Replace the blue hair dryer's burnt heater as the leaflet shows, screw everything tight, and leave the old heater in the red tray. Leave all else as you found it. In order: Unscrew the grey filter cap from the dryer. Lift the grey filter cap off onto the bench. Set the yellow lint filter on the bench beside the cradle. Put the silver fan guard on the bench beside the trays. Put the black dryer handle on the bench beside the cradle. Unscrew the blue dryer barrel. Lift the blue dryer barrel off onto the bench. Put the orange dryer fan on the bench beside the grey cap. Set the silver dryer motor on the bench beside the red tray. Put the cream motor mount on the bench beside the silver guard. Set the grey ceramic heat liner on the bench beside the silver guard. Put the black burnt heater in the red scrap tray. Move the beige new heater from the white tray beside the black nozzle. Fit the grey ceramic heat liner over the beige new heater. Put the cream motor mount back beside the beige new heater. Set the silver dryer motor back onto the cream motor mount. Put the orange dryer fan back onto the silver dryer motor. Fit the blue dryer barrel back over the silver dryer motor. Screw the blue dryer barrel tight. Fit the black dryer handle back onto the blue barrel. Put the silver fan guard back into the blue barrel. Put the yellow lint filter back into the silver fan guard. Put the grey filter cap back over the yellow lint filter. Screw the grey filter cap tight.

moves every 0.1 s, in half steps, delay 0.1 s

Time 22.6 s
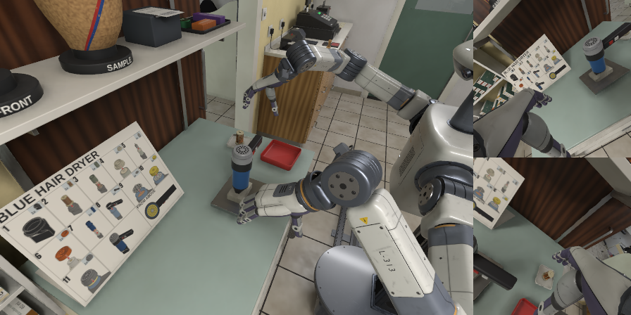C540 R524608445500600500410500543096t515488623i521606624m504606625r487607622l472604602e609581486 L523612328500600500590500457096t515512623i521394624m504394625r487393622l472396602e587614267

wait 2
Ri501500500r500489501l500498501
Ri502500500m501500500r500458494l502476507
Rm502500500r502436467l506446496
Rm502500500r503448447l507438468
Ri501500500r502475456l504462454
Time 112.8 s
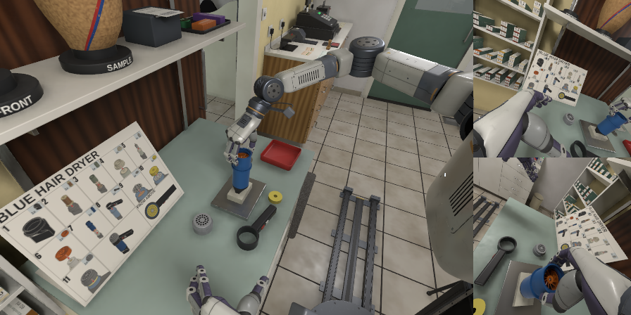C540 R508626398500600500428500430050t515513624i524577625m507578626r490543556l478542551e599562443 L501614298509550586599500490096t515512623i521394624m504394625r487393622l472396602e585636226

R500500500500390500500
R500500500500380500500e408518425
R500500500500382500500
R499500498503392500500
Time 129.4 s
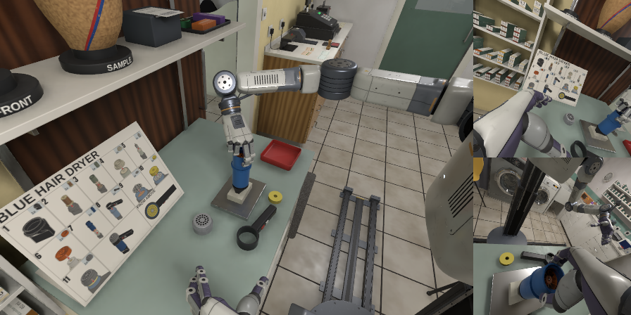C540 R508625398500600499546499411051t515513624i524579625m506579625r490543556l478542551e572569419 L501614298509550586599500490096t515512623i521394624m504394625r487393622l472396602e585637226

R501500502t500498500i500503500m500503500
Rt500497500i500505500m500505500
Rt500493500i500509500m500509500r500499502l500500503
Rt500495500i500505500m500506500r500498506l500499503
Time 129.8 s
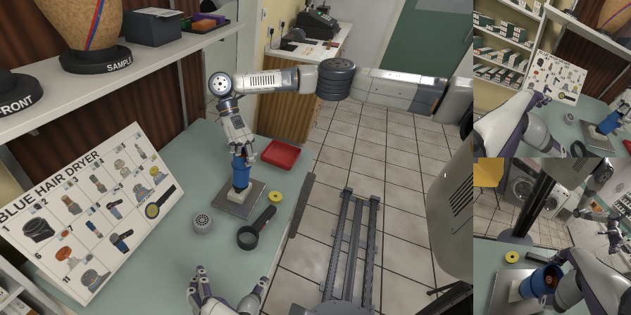C540 R508624398500600499553499415057t515510624i524582626m506582626r490543556l478542551e570568416 L501614298509550586599500490096t515512623i521394624m504394625r487393622l472396602e585636226

Rt500498500m500503500r500499505l501498506
Rt500501500i499499500r500499503l500499503
Rm500499500r500498504l501498503
Rt500501500r500499505l501499503
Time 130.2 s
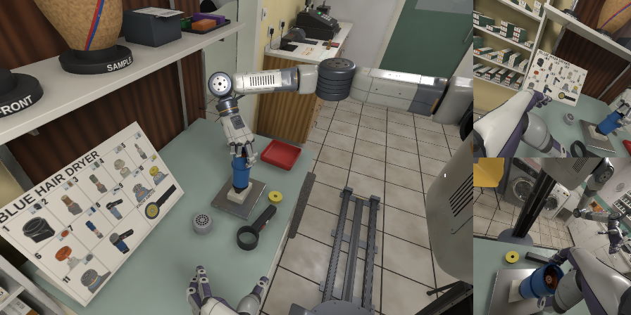C540 R508624398500600500553500415067t515506624i524587626m506588626r490541561l478540556e570568416 L501614298509550586599500490096t515512623i521394624m504394625r487393622l472396602e585636226

hold
R500500500500498500500r500500502
Rr500500501l500500501
hold
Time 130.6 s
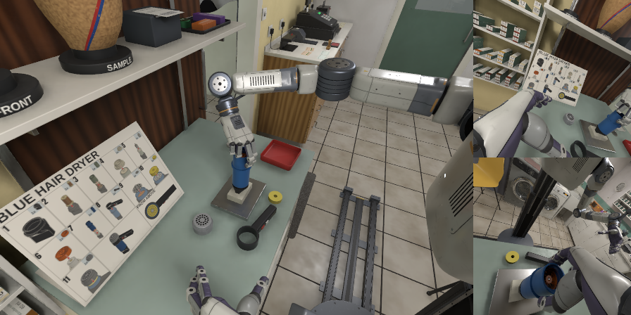C540 R508624398500600500554500416065t515506624i523587626m506587626r490540566l479539559e570568416 L501614298509550586599500490096t515512623i521394624m504394625r487393622l472396602e585636226

R500500500500512500500
R500500500501536502500
R501500502501566502500
R502500503501592502500
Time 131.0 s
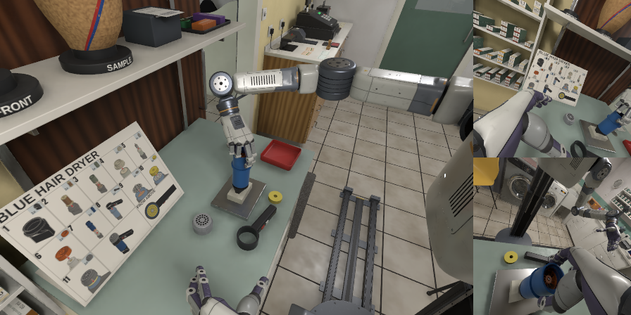C540 R508625398500600500546500411065t515507624i523587626m506587626r490540566l479539559e572568419 L501614298509550586599500490096t515512623i521394624m504394625r487393622l472396602e585636226

R502500503498610501500e594496595
R501500502498620501500
R502498499498620501500e591472573
R500498497497608502500e574454553 Le504496502
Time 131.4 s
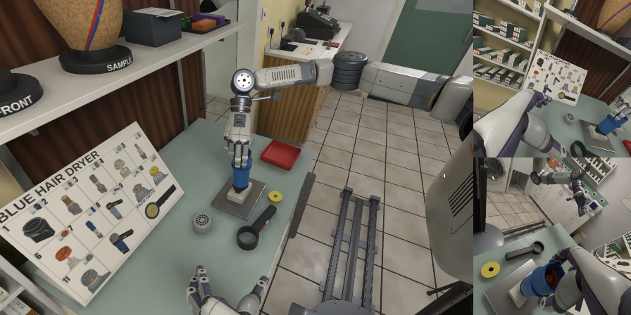C540 R508625399500600501481501402065t515507624i523587626m506587626r490540566l479539559e588567435 L501614298509550586599500490096t515512623i521394624m504394625r487393622l472396602e585637226

R500496497498598504500
R502500499498586501500
R499498498498578501500e514432502
R500500500500570500500
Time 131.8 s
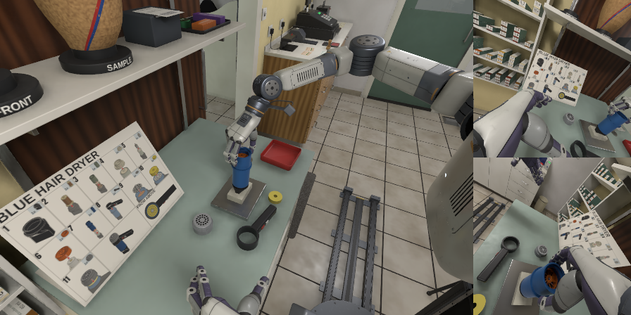C540 R508625398500600501424500435065t515507624i523587626m506587626r490540566l479539559e599558443 L501614298509550586599500490096t515512623i521394624m504394625r487393622l472396602e585636226

R500500497500568500500e497444490
R500500497500568500500e494474492
R500500500498572501500
R498500501498574501500
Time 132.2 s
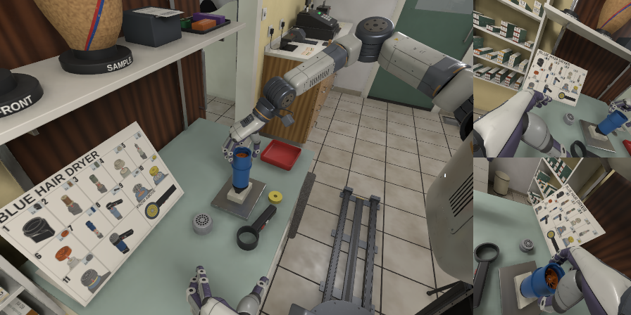C540 R508625398500600501403501475065t515507624i523587626m506587626r490540566l479539559e599547442 L501614298509550586599500490096t515512623i521394624m504394625r487393622l472396602e585636226

R498500501498584501500
R497500500500598500500e455498471
R497498500500612500500
R497498500500620500500e423498439
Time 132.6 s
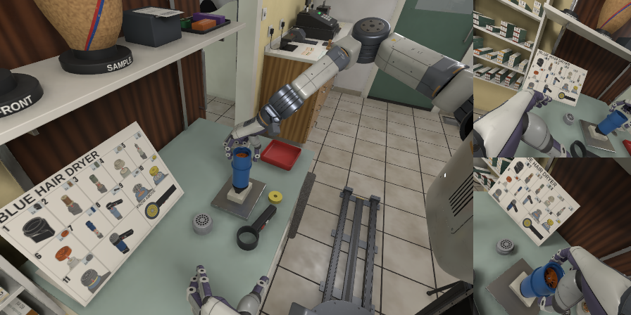C540 R508625398500600500404500529065t515507624i523587626m506587626r490540566l479539559e595548439 L501614298509550586599500490096t515512623i521394624m504394625r487393622l472396602e585636226

R499500498500622500500
R500502500502624499500
R502502499502626499500e423524422
R500502500500626497500
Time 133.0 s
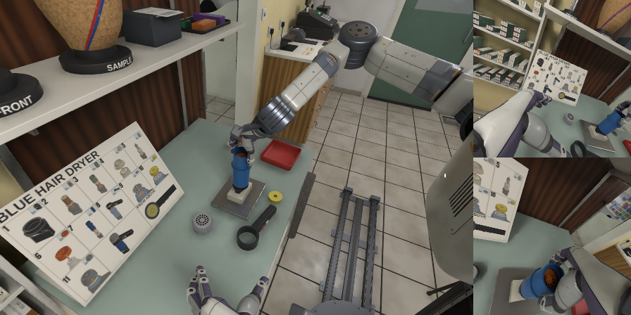C540 R508624398499600500454500589065t515507624i523587626m506587626r490540566l479539559e580549427 L501614298509550586599500490096t515512623i521394624m504394625r487393622l472396602e585636226

R500500497499626498500e440534425
R502502499499626498500
R502500499499622498500e458534434
R502502499499616498500e464520435
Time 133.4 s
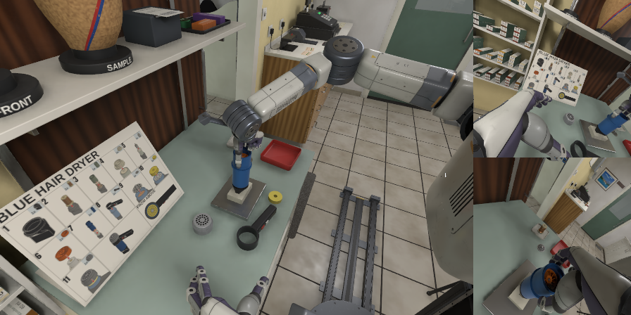C540 R508624398499600500535500594065t515507624i523587626m506587626r490540566l479539559e569555413 L501614298509550586599500490096t515512623i521394624m504394625r487393622l472396602e585636226

R500500500500606500500e469504439
R500500500500588500500e478502452
R498498501500560500500t500511500i500490500m500489500e486494463
R500500500500530500500t500512500i500489500m500488500
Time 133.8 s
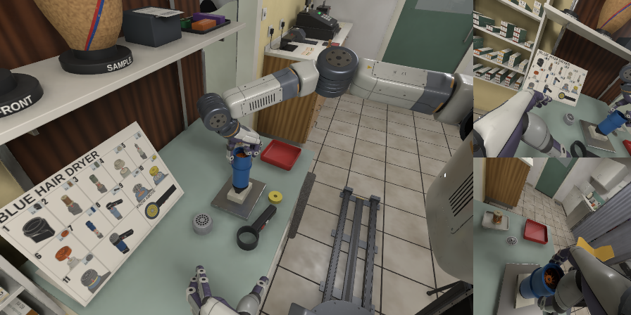C540 R508625398500600500587500549065t515507624i523587626m506587626r490540566l479539559e563558402 L501614298509550586599500490096t515512623i521394624m504394625r487393622l472396602e585636226

R498498501501510502500t500511500i500489500
Rt501510499i500498499m500497498r500500499
Rt502531494i499489498m500488496r500500497l500501498
Rt505548483i498479495m499479492l501500497
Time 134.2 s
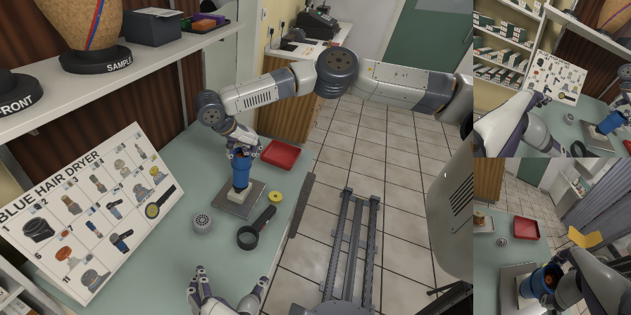C540 R508625398500600501593500536053t515512625i524579626m506579626r490540566l479539559e562557399 L501614298509550586599500490096t515512623i521394624m504394625r487393622l472396602e585636226

R500500500500488500500t505549482i498476495m499476492r500500497l501501497
R501498502500464500500t505551480i497472493m499472490r500500497l501501497
R501498502500436500500t505550480i497471493m500472490r500500497
R501498502500408500500t504549481i497472494m501473491r500500497l500500498
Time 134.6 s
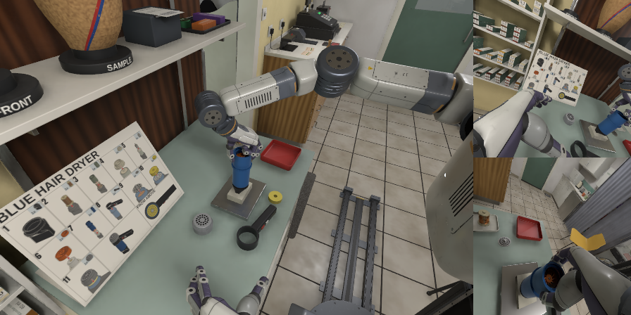C540 R508625398499600500590500544050t516515624i524580625m505580625r490540562l479540556e562556400 L501614298509550586599500490096t515512623i521394624m504394625r487393622l472396602e585636226

R501498502500390500500t503545484i498475494m501476492r500500497l500500498
R502498499502380499500t502539488i499479496m501479494l500500498
R502500499502376499500t501533491i499483497m500483495r500501497l500501498
R502500499502376499500t500528494i499485498m500485497l500501498e551476572
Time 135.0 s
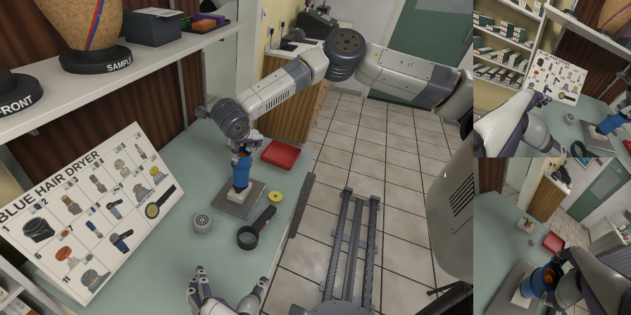C540 R508625398499600500542500591050t516515625i524580625m506579625r490540559l479540553e567548408 L501614298509550586599500490096t515512623i521394624m504394625r487393622l472396602e585636226

R500498500500376500500t500525495i498487498m500487497
R500498500500378500500t500524495r500501499l500501499
R500498500500376500500t500528494i498485498m500485496e573478576
R500500500502376499500t501536490i498481497m500482495r499502499
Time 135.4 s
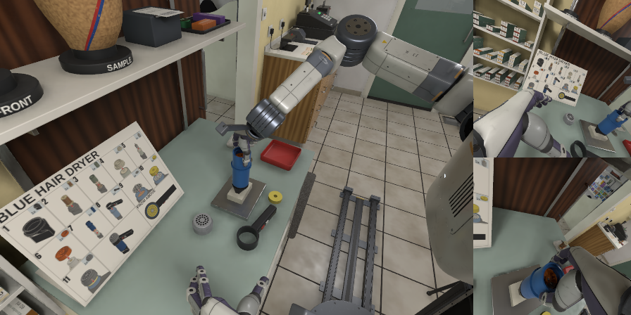C540 R508624398500600500462500592051t516514625i524580625m506579626r490541557l478541551e578543423 L501614298509550586599500490096t515512623i521394624m504394625r487393622l472396602e585637226

R502498499500378500500t503547484i498475495m500476492e577492568
R500500500500382500500t503549481i498474494m500475491
R500500500500390500500t503548482e560498543
R500500500500408500500t503546483i497475494m500476492
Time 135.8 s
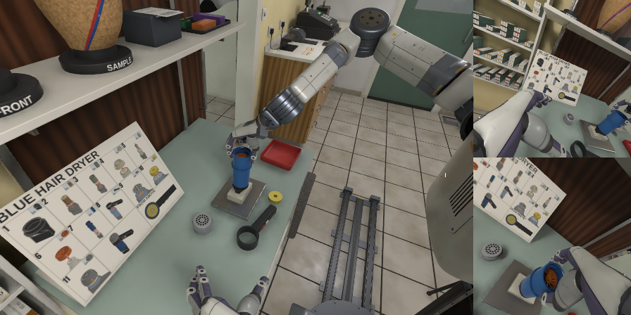C540 R508624398500600501407500536050t515514624i524579625m506579625r490543556l478542551e592542435 L501614298509550586599500490096t515512623i521394624m504394625r487393622l472396602e585636226

R500500500498426501500t503543485i497477495m500477493
R498500501497438500500t502538488i497480496m500480494
R498500501500440500500t502533491i498483497m499483495
R498500501500438500500t501529493i498485497m500485496e511550519
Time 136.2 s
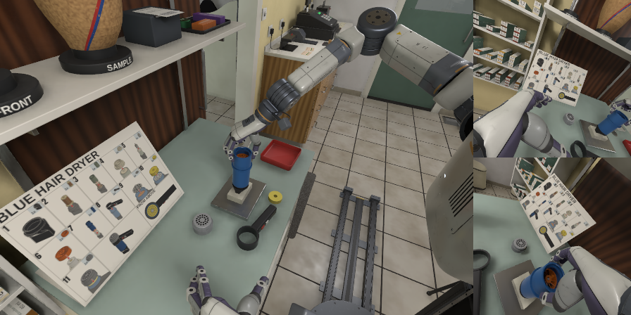C540 R508624398500600500401500483050t515514624i524579625m507579625r490543556l478542551e598542439 L501614298509550586599500490096t515512623i521394624m504394625r487393622l472396602e585636226

R498500501500436500500t501527494i498486498m500486496e513586525
R501500502500434500500m500486497e507598520
R501500502500430500500t501530493i498485498m500485496
R501498502500418500500t502536491i498482497m500482495
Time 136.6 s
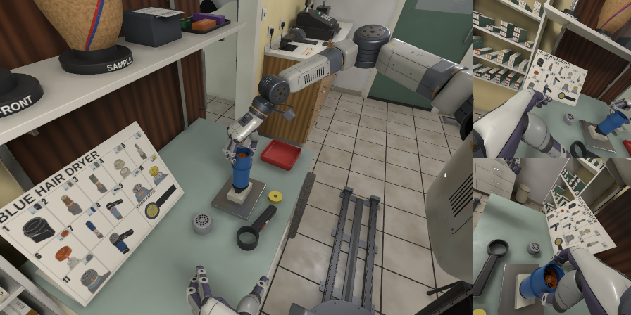C540 R508624398500600500416500445051t515514624i524579625m506579625r490543556l478542551e600555443 L501614298509550586599500490096t515512623i521394624m504394625r487393622l472396602e585636226

R500498500500406500500t503541488i498479496m500479494
R499498498501392502500t503542486i498478495m500478493
R499500498501382502500e416526437
R502498499500378500500t502541487
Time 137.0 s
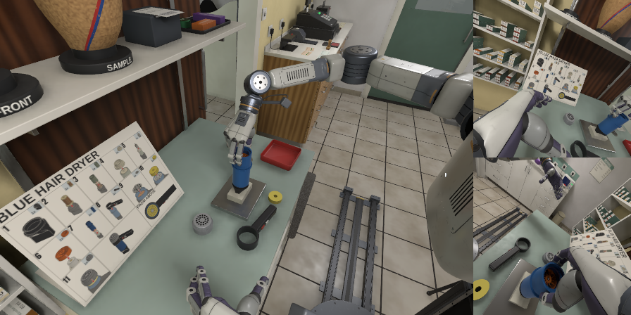C540 R508624398500600500461500408050t515514624i524579625m506579625r490543556l478542551e593566439 L501614298509550586599500490096t515512623i521394624m504394625r487393622l472396602e585636226

R502498499502382499500i498479496m500479494
R500498497502400499500t502539488m500480494
R502500499503422500500t503537490i498481497m500481495e435492426
R501496502503452500500t503535491i498482497m500482495
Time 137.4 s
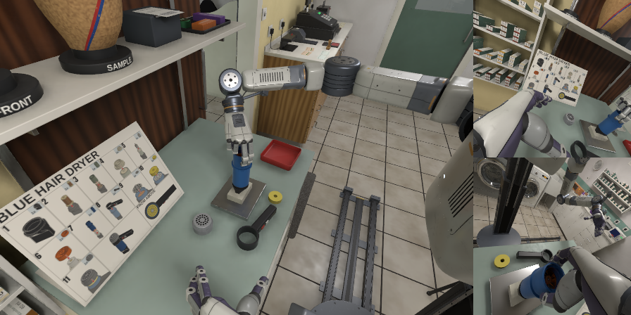C540 R508624398499600499535499406050t514514624i524579625m506579626r490543556l478542551e576569423 L501614298509550586599500490096t515512623i521394624m504394625r487393622l472396602e585637226

R502492503t503533492i498483497m500483495
R501488502t503532492i498484497
R501486502502500499500t503531493m500484496
R498488501
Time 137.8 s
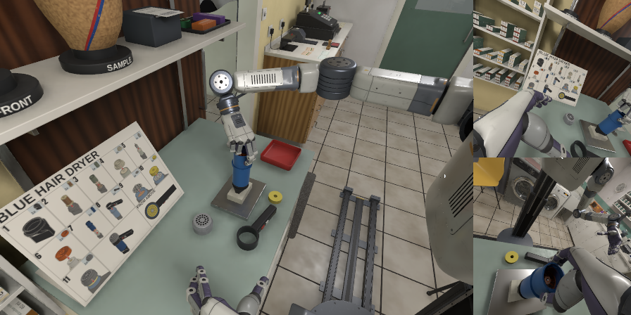C540 R508623398499600500554500416050t514514624i525579625m507579626r490543556l478542551e571567418 L501614298509550586599500490096t515512623i521394624m504394625r487393622l472396602e585637226

R498490501t504533492i497483497m499483495
hold
Rt504536491i497482497m499482495
Rt504539488i498480496m500481494
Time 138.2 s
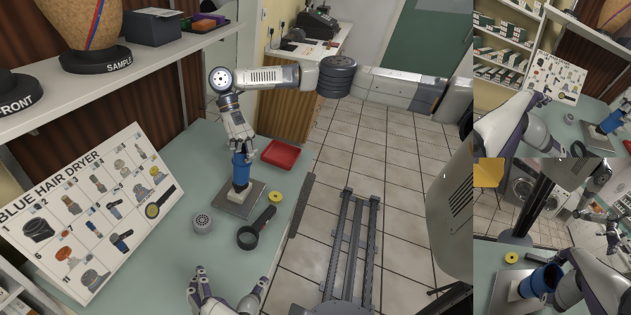C540 R508621398500600500554500416050t515514624i524579625m506579625r490543556l478542551e571566417 L501614298509550586599500490096t515512623i521394624m504394625r487393622l472396602e585637226

Rt503541488i498479496m500480494
hold
R500494500
R502476499
R502456499t503539488i498480496m500481494
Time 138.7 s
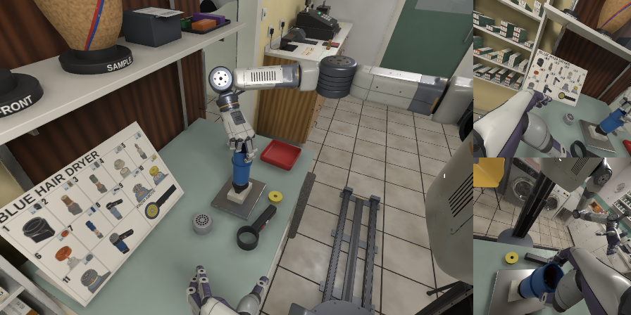C540 R508621398500600500554500416050t515514624i524579625m506579625r490543556l478542551e571566417 L501614298509550586599500490096t515512623i521394624m504394625r487393622l472396602e585637226

R500444500
R500440500t502538489i498481496m500481495
R499438498
R500438497e498462497
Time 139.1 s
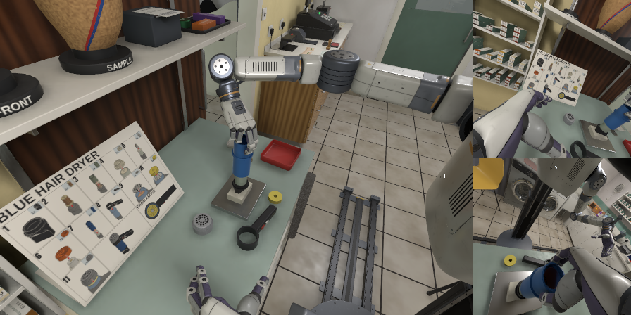C540 R508611398499600500553500415050t516514624i524579625m505579625r490543556l478542551e571562418 L501614298509550586599500490096t515512623i521394624m504394625r487393622l472396602e585637226

R500438500
R500436500t503536490i498481497m501482495
R500434500
R496434501500508500500
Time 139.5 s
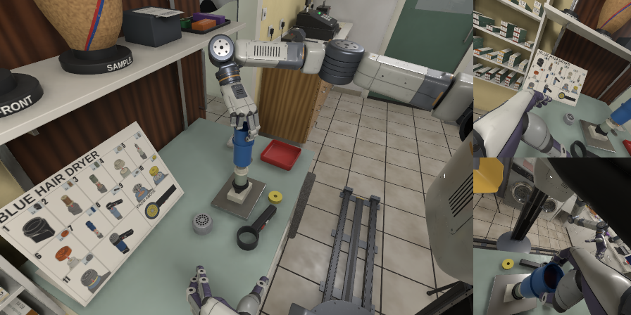C540 R508599398500600500554500416050t515514624i524579625m506579626r490543556l478542551e571555417 L501614298509550586599500490096t515512623i521394624m504394625r487393622l472396602e585637226

R485436506500524500500
R469446512500544500500
R458472517500564500500
R452500519500574500500e510498517
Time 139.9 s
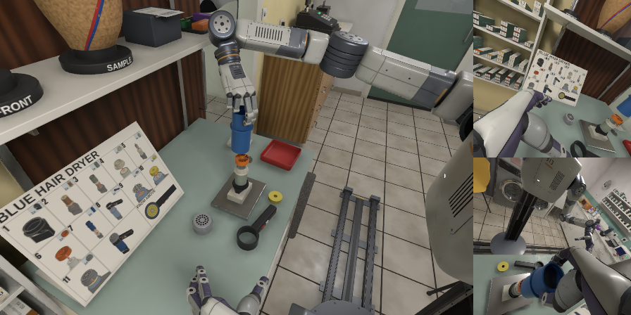C540 R505587399500600500541500409050t515514624i524579625m507579626r490543556l478542551e570550415 L501614298509550586599500490096t515512623i521394624m504394625r487393622l472396602e585637226

R452520522500576500500t502535491i498482497e519508531
R451532520500574500500e522510531
R451542520500574500500
R452548519500574500500
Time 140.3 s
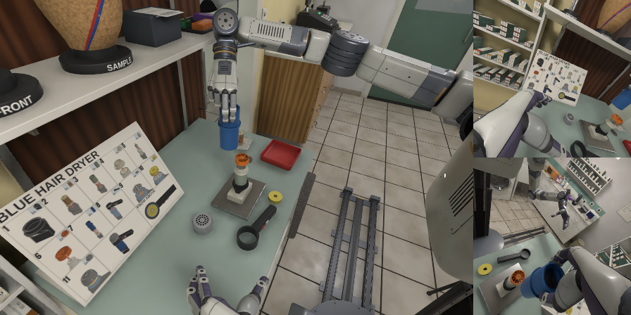C540 R496589403500600500493500400050t515514624i524579625m507579626r490543556l478542551e573551419 L501614298509550586599500490096t515512623i521394624m504394625r487393622l472396602e585636226

R454554518501572502500
R456560517500570503500
R457566518500568503500e521518527
R457572518501566502500e514518517
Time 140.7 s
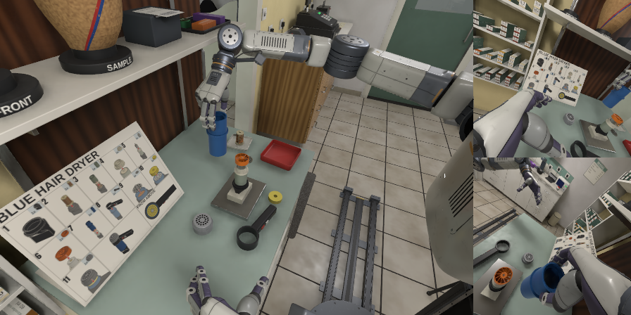C540 R487599406501600500448501415050t515514624i524579625m507579626r490543556l478542551e577555424 L501614298509550586599500490096t515512623i521394624m504394625r487393622l472396602e585637226

R460576516501562502500e507514510
R462582515501560502500
R466590514501556502500
R466598511500552500500
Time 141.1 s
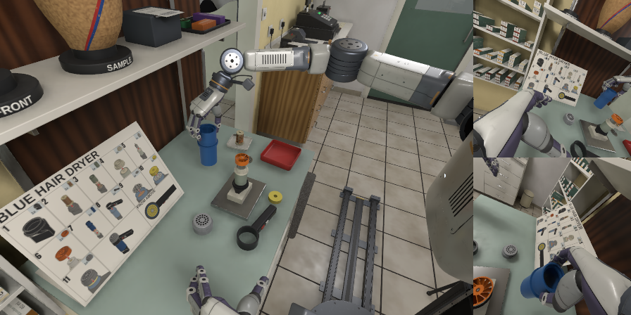C540 R479613410500600500417500444050t515514624i524579625m507579626r490543556l478542551e578558426 L501614298509550586599500490096t515512623i521394624m504394625r487393622l472396602e585636226

R473606510500542500500
R479606508501534502500
R488594504501520502500e486538480
R494572502501510502500
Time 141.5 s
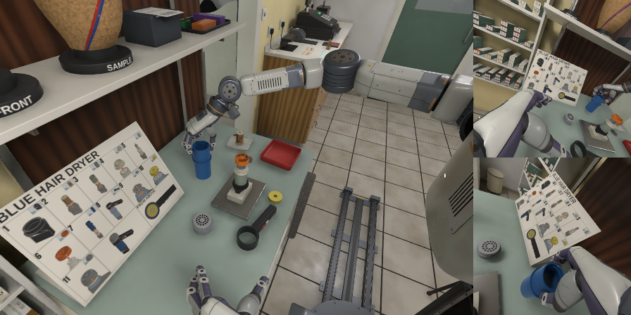C540 R473632412501600500404500471050t515514624i524579625m507579626r490543556l478542551e575566423 L501614298509550586599500490096t515512623i521394624m504394625r487393622l472396602e585636226

R498550501
R500532500
hold
R502504499
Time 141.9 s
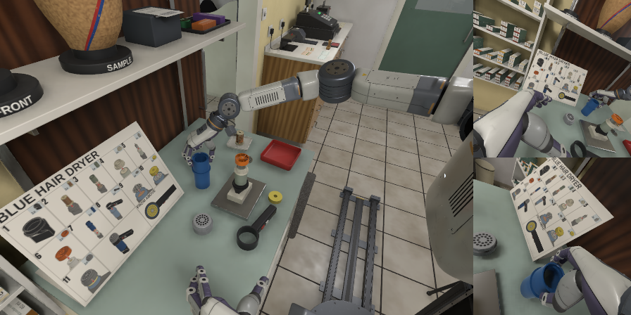C540 R473643412500600500403500475050t515514624i524579625m507579625r490543556l478542551e574571420 L501614298509550586599500490096t515512623i521394624m504394625r487393622l472396602e585636226

hold
hold
R500502500t503530493i498485497m500485496
Rt501513499i499494500m500494499
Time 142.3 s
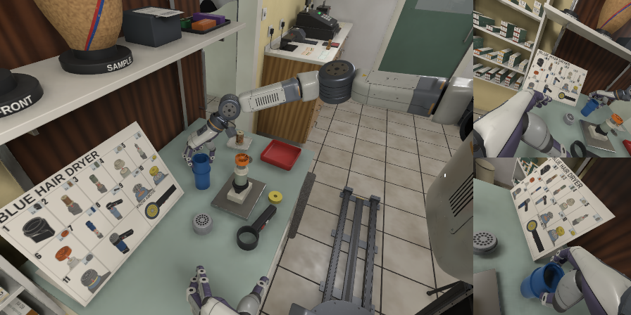C540 R473643412500600500403500475050t515514624i524579625m507579625r490543556l478542551e574572421 L501614298509550586599500490096t515512623i521394624m504394625r487393622l472396602e585636226

R500500500t500499500i500501500m500501500
Rt500497500i500503500m500503500
Rt500496500i500505500m500505500
Rt500490500i500511500m500510500r500500503l500499503
